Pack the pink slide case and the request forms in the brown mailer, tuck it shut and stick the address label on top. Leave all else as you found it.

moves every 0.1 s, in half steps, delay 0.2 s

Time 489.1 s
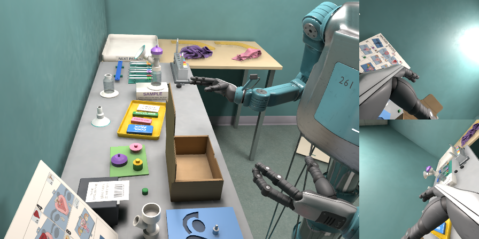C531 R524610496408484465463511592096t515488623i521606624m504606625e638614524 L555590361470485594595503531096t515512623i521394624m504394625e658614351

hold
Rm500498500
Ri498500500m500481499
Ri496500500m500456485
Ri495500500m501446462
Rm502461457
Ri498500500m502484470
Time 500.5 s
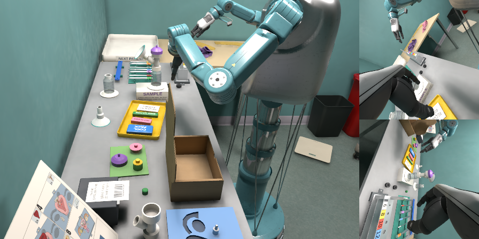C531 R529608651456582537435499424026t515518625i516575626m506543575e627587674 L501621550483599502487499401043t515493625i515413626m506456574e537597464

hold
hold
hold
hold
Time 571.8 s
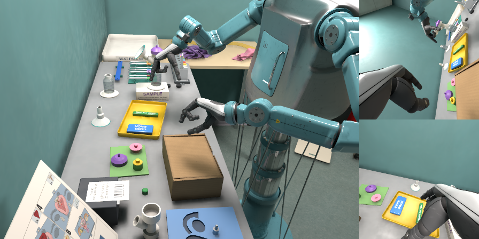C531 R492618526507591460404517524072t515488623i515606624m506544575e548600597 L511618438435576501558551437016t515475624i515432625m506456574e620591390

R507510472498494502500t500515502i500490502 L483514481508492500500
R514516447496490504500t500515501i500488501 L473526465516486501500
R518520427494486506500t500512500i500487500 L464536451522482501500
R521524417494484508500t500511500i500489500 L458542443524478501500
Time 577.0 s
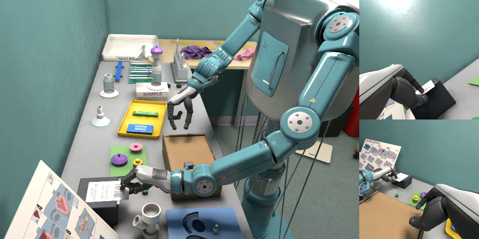C531 R507635465507587451401499483013t515527625i515566626m506543574e551608562 L470650403430571508571570509001t515466625i516445626m506456574e581598408

Lm500500497
Lt500493498
Lt500492498i501509497m500500498
Lt500491497i501510496m500500498
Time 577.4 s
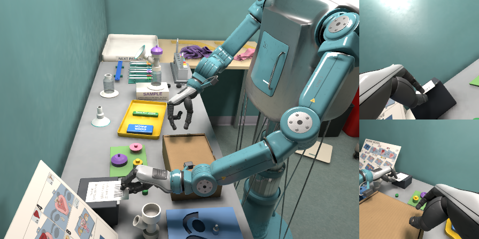C531 R507635465507587451401499483013t515527625i515566626m506543574e551608562 L470650403430571508571570509000t516465625i517447626m506456570e581598408

L498502500t501490497i502511496m500500497
L498498500t501489497i502512496
L498490500500500502500t501489496i502513495m500500498
L496482500500500506500t501488496i502515495m500500498
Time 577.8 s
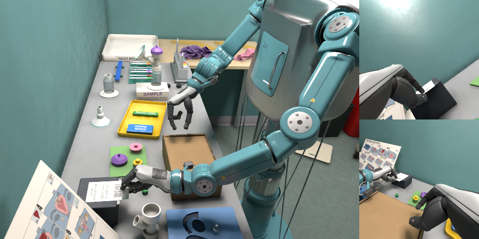C531 R507635465507587451401499483013t515527625i515566626m506543574e551608562 L469650403430571508571570509000t516464624i517447626m506456567e581598408

L494474498498500508500t501489496i503515494
L490466498498500510500t501489496i503515494m500499498
L488458498498500512500t501488496i502515494m500499498
L484452499498502514500
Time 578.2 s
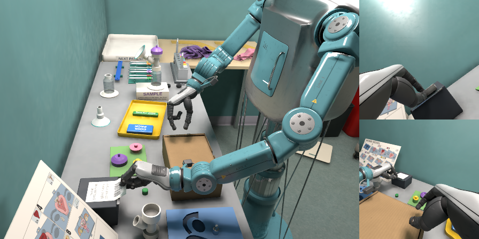C531 R507635465508587451401499483013t515527625i515566626m506543574e551608562 L468645403426567508568573509000t516461623i520450625m506456565e582598407

L482448501498502514500t500487495i495514493m500500499
L480440499498500514500t502490496i494509495
L490438502498500510500t504496499i495504498m500500499
L506442510498500506500t507498500i498503499
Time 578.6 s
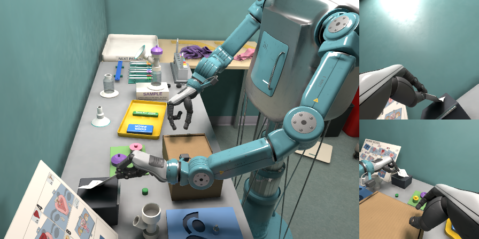C531 R507635465507587451401499483013t515527625i515566626m506543574e551608562 L464635403420560507560579508000t513459622i521454624m506455563e581597406

L531454525500498504500i499503499
L556470544m500500501
L572484558t507495499
L582492559t507493498i500506498
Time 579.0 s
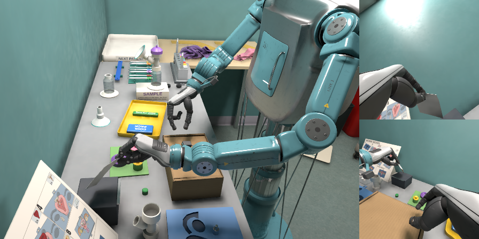C531 R507635465508587451401499483013t515527625i515566626m506543574e551608562 L468624406418557506557582508000t512461623i518452625m506455563e588599404

L584494559500498502500t508491497i501507497
L584494559t507489496i501508497m500500499
L584492559t508487496i502510496
L584490561500498500500t507487495i502512495
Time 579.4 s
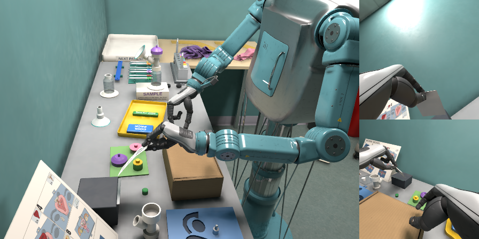C531 R507635465508587451401499483013t515527625i515566626m506543574e551608562 L485622419418557506557582508000t514461623i517451625m506455564e607614417

L584492561
L582496561t507487495
L580504559500498502500
L578512557
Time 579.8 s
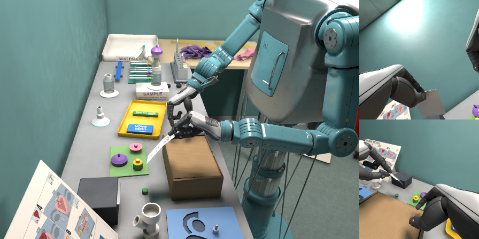C531 R507635465508587451401499483013t515527625i515566626m506543574e551608562 L503621432418557505557582509000t514461623i517451625m506455563e625621434

L566516550
L547514536
L527510521
hold
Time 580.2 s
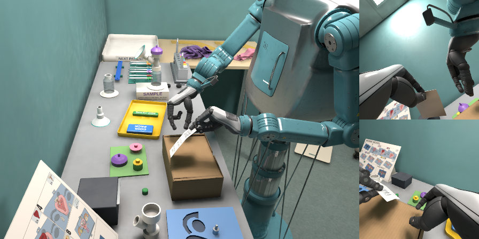C531 R507635465507587451401499483013t515527625i515566626m506543574e551608562 L518623443417556504556582509000t514461623i517451625m506455563e641620445

Lt508487495
hold
hold
L502502500506498500500
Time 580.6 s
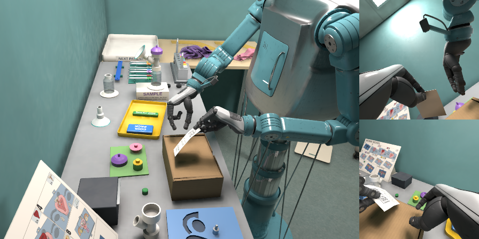C531 R507635465507587451401499483013t515527625i515566626m506543574e551608562 L520624445417556504556582509000t514461623i517451625m506455563e645618446

R502500500 L502506500512496502500
R504500498 L504512500520494505500
R504498496500500498500 L506516502526492509500
R504498496 L508520502530490509500
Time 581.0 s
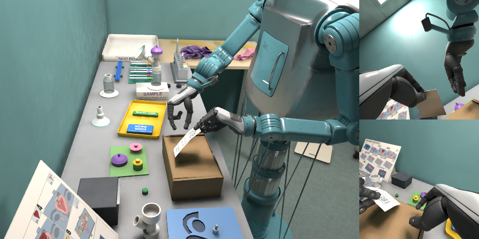C531 R508635465507587451401499483013t515527625i515566626m506543574e551608562 L521624445417555506555582515000t514461623i517451625m506455563e645618447

R502498496500502498500 L510520502530490509500e506496502
R504498492 L510522502524492507500e506496494
R505498484 L512524502516494505500e506496488
R507502470 L516528501e507494482
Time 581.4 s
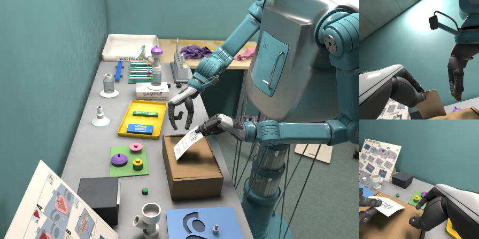C531 R508635464508586450401500484013t515527625i515566626m506543574e551608560 L523629445412547511547580538000t514461623i517451625m506455563e647618447

R509504458e491484466 L518532503498500500500e509492478
R510512446e481474459 L518536503490502496500
R512520438e478468453 L518536503486506494500
R512528442e486470452 L514534504482506495500
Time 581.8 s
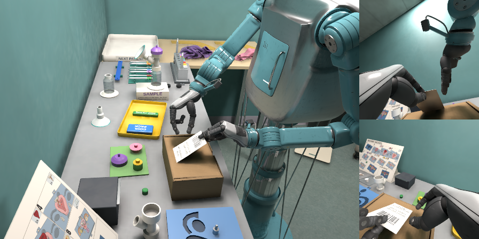C531 R510635457508587451401500484013t515527625i515566626m506543574e551606556 L526634446412546511546579539000t514461623i517451625m506455563e648617444

R510532454e493476460 L508530504480506495500
R507534472e495482472 L504524504482506495500
R504532486e493486484 L502516502486506494500
R500526494e494490492 L500512500490504496500
